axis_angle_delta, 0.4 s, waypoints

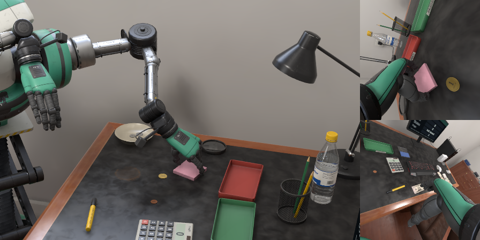R 468 45 274, 0 0 -100, 100 0 0, 96, tips 15 -12 123, 21 106 124, 4 106 125, -13 107 122, -28 104 102. L 523 469 14, -15 34 -93, -91 -40 0, 47, tips 14 -5 124, 15 -90 125, 6 -43 71, -10 -40 62, -21 -40 57. Camera 1802 -448 986, -73 50 -46, 55 84 4

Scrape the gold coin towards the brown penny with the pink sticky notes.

right position: 0.0 0.0 0.0
left position: 0.0 0.0 0.2; rotation: 0.01 -0.02 -1.00 1.0; gripper: 3.2; thumb: 0.2 -2.3 -0.2; index: 0.2 2.4 -0.1; middle: 0.0 0.0 -0.6; ring: 0.0 -0.1 -0.5; little: 0.0 -0.1 -0.4
